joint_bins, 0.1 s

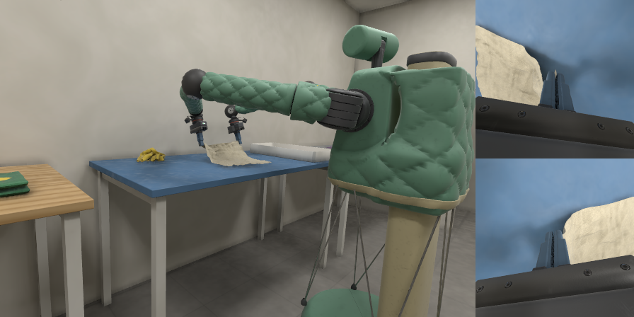R joints 109 16 -124 69 124 -89 -48, 902 -81 898, -29 -14 -95, -96 2 29, 2. L joints 102 33 -110 74 -66 93 -52, 902 226 897, -29 -1 -96, 96 1 -29, 2. Torso joints 544. Base. Camera -354 1129 1040, 72 -68 -14, -69 -73 4

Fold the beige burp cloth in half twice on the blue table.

135 133 125 143 123 140 137 6 131 134 128 141 122 120 134 5 128 128 128 128
